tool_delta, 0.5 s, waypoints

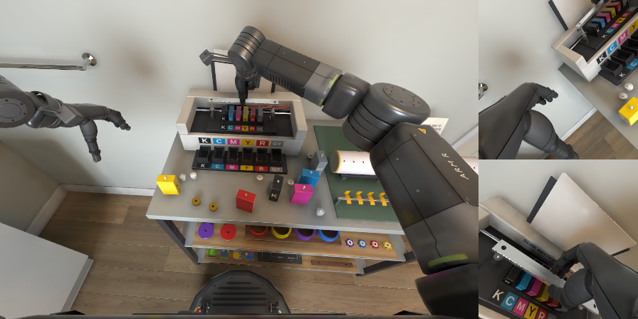R 13 380 564, 1 100 0, 7 0 100, 17, tips 15 30 124, 23 61 125, 6 62 125, -10 43 56, -22 42 51. L -339 370 357, 0 100 0, -25 0 -97, 96, tips 15 12 123, 21 -106 124, 4 -106 125, -13 -107 122, -28 -104 102. Base. Head 0 50. Camera 562, 0 78 62, 100 0 0

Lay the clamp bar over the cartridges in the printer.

R502499506498501499485t502520493i499491497m500491496r500500500l500500500 L500500500 B500500500
